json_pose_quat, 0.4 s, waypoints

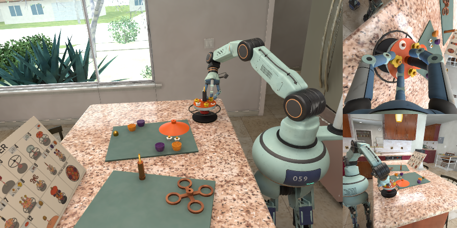R -440 -328 1040, 67 -13 -73, 23 -90 37, 35, tips 0 -20 146, 27 16 147, -20 15 149. Base. Camera 962 -502 1590, -91 -4 -42, -2 100 -6
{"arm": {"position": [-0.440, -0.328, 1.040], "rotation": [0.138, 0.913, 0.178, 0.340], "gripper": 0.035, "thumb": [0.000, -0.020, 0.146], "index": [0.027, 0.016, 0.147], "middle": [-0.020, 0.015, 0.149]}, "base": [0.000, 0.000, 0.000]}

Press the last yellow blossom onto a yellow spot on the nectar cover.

{"arm": {"gripper": 0.041, "thumb": [0.000, -0.025, 0.144], "middle": [-0.024, 0.017, 0.148]}}
